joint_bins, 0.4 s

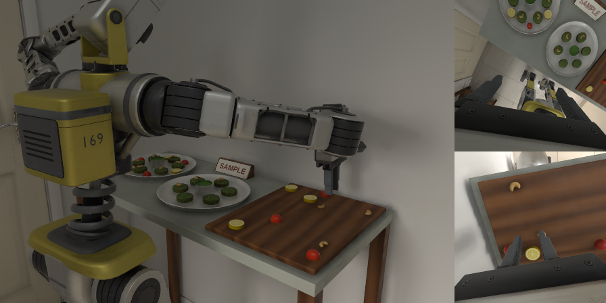R joints 73 52 -77 78 -103 89 -62, 510 -352 71, 0 -7 -100, -100 4 0, 35. L joints 125 64 -70 140 -47 108 -83, 218 218 332, 14 3 -99, 20 -98 0, 110. Torso joints 453. Base. Camera -491 -678 462, 79 54 -27, 56 -83 0

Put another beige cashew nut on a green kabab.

126 140 134 85 140 119 71 81 128 128 128 128 128 128 128 255 128 128 128 128
